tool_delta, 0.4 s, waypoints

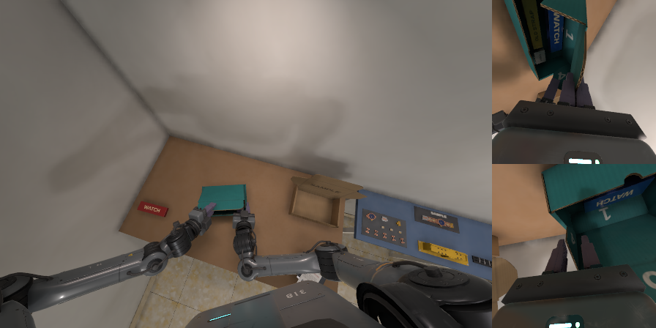R -14 835 106, -3 65 76, -99 -9 4, 30. L -147 752 91, 38 67 64, -5 -68 73, 7. Base. Camera 969, 0 93 36, 100 0 0

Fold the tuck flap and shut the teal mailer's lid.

R494450484490527501499 L500498501500500499494
